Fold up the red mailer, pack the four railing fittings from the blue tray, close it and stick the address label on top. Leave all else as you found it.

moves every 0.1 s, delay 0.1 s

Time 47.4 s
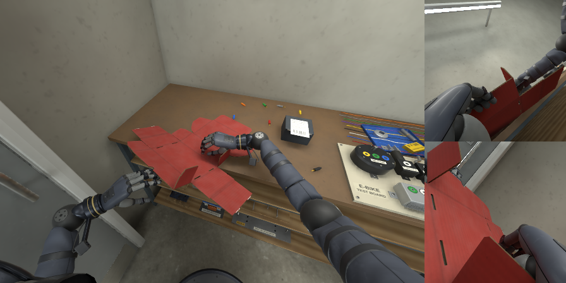C544 R493629365434575508425434506014t510532624i521561625m504561625r488562622l473564609e568607290 L450619320572556540450583473084t515502625i521404625m504403625r487402621l472403606e414627224 E508545

Rt512481503 L522463525r499499500e483501532
Rt513481502 L523466527r499500500
L524469529
Rt513480502 L526473531m500501500
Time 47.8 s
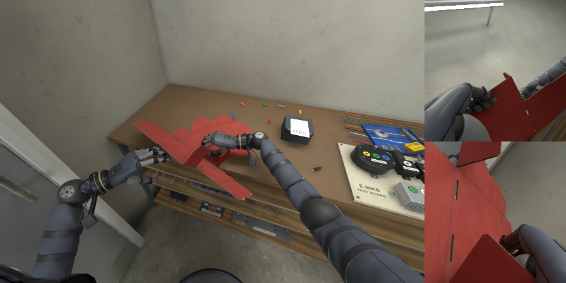C544 R493629365434575508425434506013t513533624i521561625m504561625r488562622l473564609e568607290 L460603330572557539449582473084t515502625i521404625m504403625r487402621l472403606e408627239 E508545

Rt512480503 L528477533
L529482535r500499500
L530486536
L529490535500500500500
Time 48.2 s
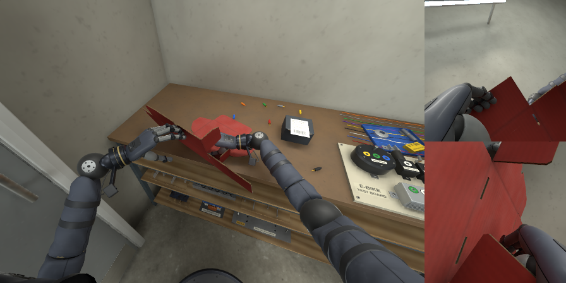C544 R493630365434575508425434506013t516534624i521561625m504561625r488562622l473564609e568607290 L472594344572558539449582473084t515502625i521404625m504404625r487403621l472403606e409627259 E508545

Rt504487502 L527494531499500501500
Rt499500500i500499500m500499500 L523499527499500503500
Rt496503499 L519505523498500504500
Rt494502499i501500500m500498499 L516511520498499504500r500499501
